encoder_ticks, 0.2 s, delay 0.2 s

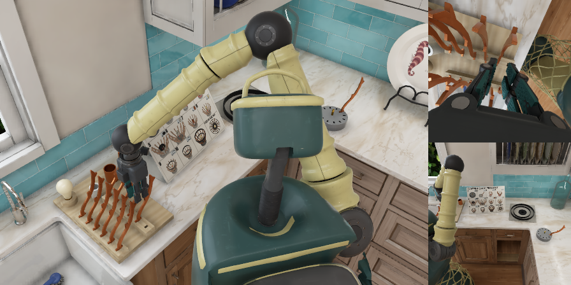R joints 144 -11 63 111 -37 -49 142, 426 282 178, 0 -1 -100, -82 -57 1, 22. Torso joints 674. Base. Camera -445 257 1143, 72 -19 -66, -24 -97 1
3689,1924,2761,3313,1625,1490,3659,22,674,0,0,2048

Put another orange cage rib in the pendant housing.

3685,1917,2751,3320,1618,1516,3667,22,674,0,0,2048
